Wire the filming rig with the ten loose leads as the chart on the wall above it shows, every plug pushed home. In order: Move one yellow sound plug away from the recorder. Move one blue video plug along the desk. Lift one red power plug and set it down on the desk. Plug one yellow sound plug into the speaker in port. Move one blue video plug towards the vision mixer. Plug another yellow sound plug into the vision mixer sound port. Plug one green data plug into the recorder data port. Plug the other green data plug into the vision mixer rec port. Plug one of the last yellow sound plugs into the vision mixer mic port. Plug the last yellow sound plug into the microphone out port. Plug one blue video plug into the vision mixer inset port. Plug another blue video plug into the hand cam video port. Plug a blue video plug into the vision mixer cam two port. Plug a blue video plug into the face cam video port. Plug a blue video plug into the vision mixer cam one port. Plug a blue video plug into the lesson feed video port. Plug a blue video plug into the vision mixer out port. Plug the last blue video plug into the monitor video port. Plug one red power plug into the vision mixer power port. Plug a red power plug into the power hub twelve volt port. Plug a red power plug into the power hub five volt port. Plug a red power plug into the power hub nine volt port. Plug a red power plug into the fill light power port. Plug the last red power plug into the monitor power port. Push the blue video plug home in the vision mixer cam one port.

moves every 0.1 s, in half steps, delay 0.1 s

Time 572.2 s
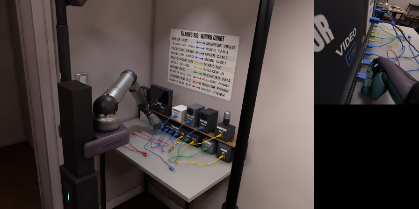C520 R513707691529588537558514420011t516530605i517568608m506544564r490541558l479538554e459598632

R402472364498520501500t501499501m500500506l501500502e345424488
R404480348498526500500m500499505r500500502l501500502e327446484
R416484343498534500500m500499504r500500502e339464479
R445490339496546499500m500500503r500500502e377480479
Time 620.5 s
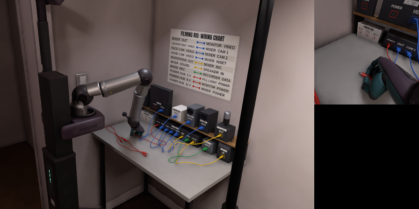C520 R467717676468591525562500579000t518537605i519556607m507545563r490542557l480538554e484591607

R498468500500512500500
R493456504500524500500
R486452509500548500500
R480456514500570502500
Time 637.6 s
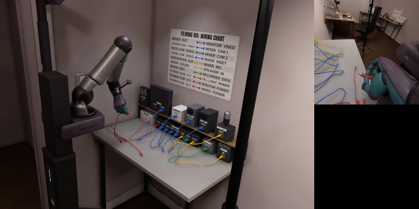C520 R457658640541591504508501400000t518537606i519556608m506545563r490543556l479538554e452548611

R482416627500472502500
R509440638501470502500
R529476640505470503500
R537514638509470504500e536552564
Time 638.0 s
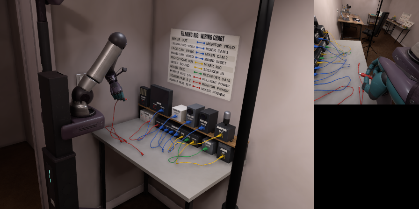C520 R452644659540591509522500403000t518537606i519556608m506545563r490543556l479538554e447545615

R538560628517470506500e548568567
R533598621522470509500
R531628614528472513500
R527644611529474515500
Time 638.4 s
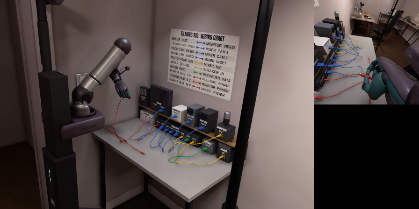C520 R457650680534592521537507407000t518537606i519556608m506545563r490543556l479538554e453554625

R528652609531474518500
R526654609531474518500
R525656611530474519500
R523656612530474519500
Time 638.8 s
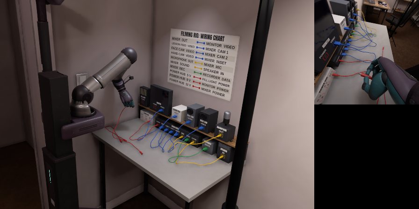C520 R461672698522590538548524416000t518537606i519556608m506545563r490543556l479538554e461569635

R520654618528474519500
R518646617526476519500
R516628608523480516500
R517604592520484513500
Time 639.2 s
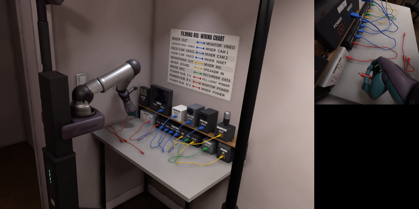C520 R464696717507585553555541427000t518537606i519556608m506545563r490543556l479538554e466588644

R517572566
R517542541
R511520521
hold
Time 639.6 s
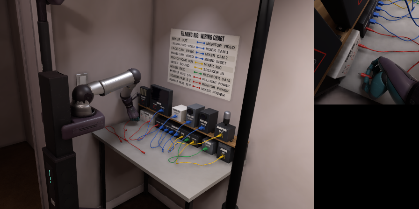C520 R466709730499580559557549434000t518537606i519556608m506545563r490543556l479538554e466602648

hold
hold
hold
R507498504
R516498512
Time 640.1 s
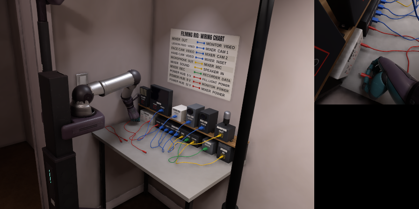C520 R467710732499580560557550435000t518537606i519556608m506545563r490543556l479538554e466603649

R526498522
R532498528
R530496528502502500500
R526496520
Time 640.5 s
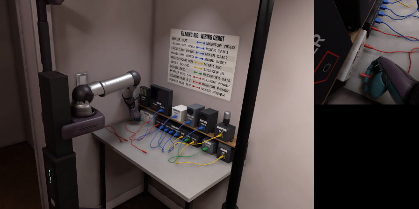C520 R470710735499580560557550435000t518537606i519556608m506545563r490543556l479538554e465605650

R518496512502504499500
R513496507503504497500
hold
hold
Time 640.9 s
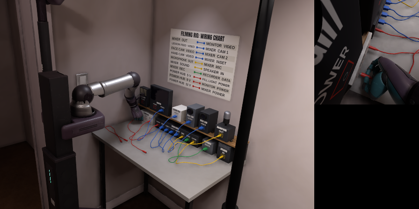C520 R473710738500580561556550434000t518537605i519556608m506545563r490543556l479538554e465607651

hold
hold
R506494501502504499500
R509494504505508497500
R513492507505512495500
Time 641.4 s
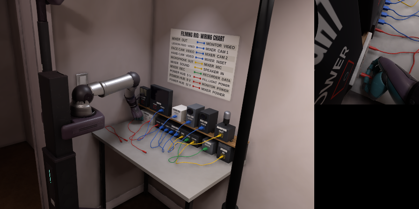C520 R474710738501579561556550434000t518537605i519556608m506545563r490543556l479538554e464607651

R516492510505512495500
R520490511
R520490511503506497500
hold
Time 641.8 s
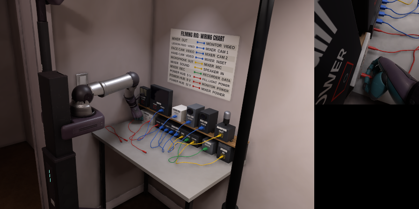C520 R474710739506578562553550432000t516538605i519557608m506545563r490543556l479538554e463607652

hold
hold
hold
hold
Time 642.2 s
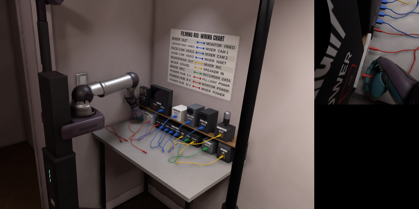C520 R476710739507578562552550431000t515538605i519557608m506545563r490543556l479538554e463608653

R506494499
R500496498
R499498496
R497498495500500500500
R497498495
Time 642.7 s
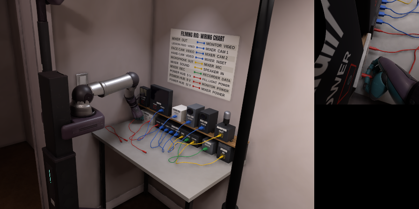C520 R475710739508577563552550431000t516538605i519557608m506545563r490543556l479538554e463608653

hold
hold
Rt504519486i504482487
Rt501507496i501493496
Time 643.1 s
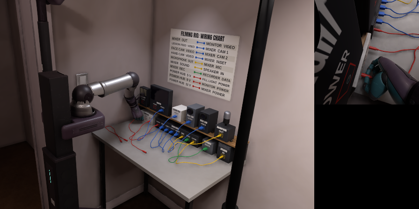C520 R475710739507578563552550431000t517538605i519557608m506545563r490543556l479538554e463608653

Rt500499500i500501500
Rt500497500i500503500
Rt500495501i500505500
Rt500496500
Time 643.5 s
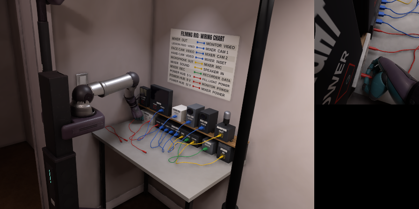C520 R475710739507578563552550431002t517535606i518559608m506545563r490543556l479538554e463607652

Rt500498500m500500501r500500501
Rm500499505r500498503l500500502
Rm500500506r500498506
Rt501500501m500500506r500499504l500501504
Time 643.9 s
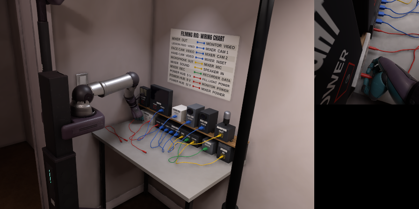C520 R475710739507578563552550431006t517532606i518562608m506545566r490542558l479538555e463607653

Rm500500505r500500502
Ri500500499m500499505r500500502
Rm500499504
Rr500500502l501500501
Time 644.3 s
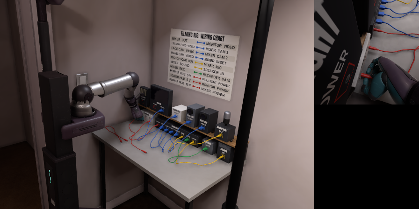C520 R475710739507578563552550431006t518532606i518562608m506544572r490541562l478539559e463607652

Rr500500502
Rr500500502
R499494494r500500502
R496490489
R491480477r500499501
R482470465
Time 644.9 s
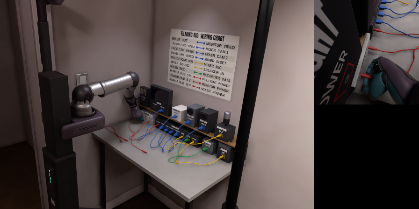C520 R475709739507578563552550431006t518532607i518562608m506544574r490541565l479538559e463607652

R463462440500504500500
R446458413498508500500e516436465
R432466379494516499500
R424474353492522498500
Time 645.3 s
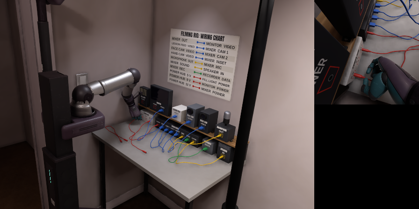C520 R470705731509578562551550430006t518532607i518562608m506544574r490540566l479538559e465599649

R417484339489530495500
R417492337485538494500
R430496342479554495500
R451498351472570496500
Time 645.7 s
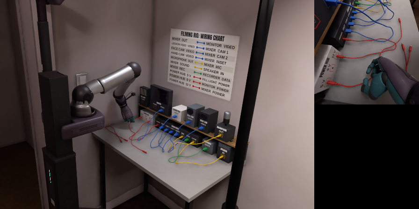C520 R458702708518580557542546422006t518532607i518562608m506544574r490540566l479538559e466589644

R478498359466588496500
R498500368459604499500e515530497
R503502382456614504500e527546490
R498506395455618510500e538558480
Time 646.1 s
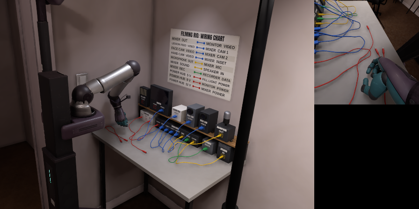C520 R454702685539587532506532405006t518532607i518562608m506544574r490540566l479538559e465588644

R489510405459610515500
R481516413465598517500
R480516426474576514500
R481514440483554512500
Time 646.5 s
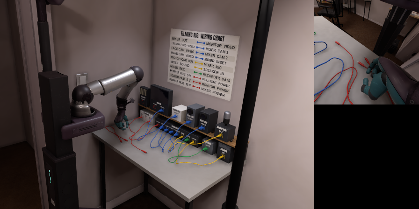C520 R453703668539591488450510414006t518532607i518562608m506544574r490540566l479538559e471596640

R488510462
R493506478
R496502489498506501500
R499500496
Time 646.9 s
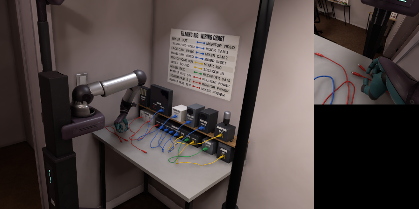C520 R451705660530592473431501428006t518532607i518562608m506544574r490540566l479538559e475600636

hold
hold
R502504492t500496500i499503500
R506512485500498500500
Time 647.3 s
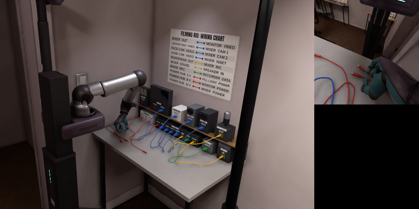C520 R451705660529591472430500428006t518532607i518562608m506544574r490540566l479538559e475601636

R513524472500496500500i499503500
R519534463500494500500
R519540461500494500500
R516542465500494500500
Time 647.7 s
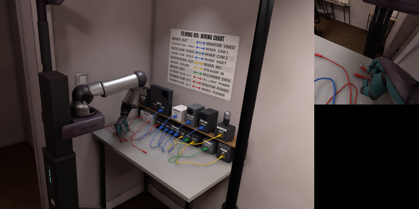C520 R452708657530591472431500427011t518529607i517565608m506544574r490540566l479538559e476602635

R512540476
R506534485
R504526493
R501518496
